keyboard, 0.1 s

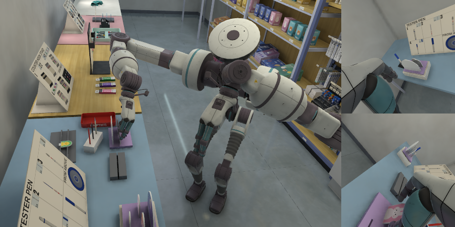R -177 816 1056, -34 93 -12, 22 -5 -97, 35, tips 22 20 153, 22 96 155, 9 55 92. L 176 598 760, 0 100 0, 50 0 87, 119, tips 22 14 152, 30 -130 154, 6 -130 154. Base. Camera 887, 4 55 84, 100 -8 0

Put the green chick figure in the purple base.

R> d3 r12 w1 e1
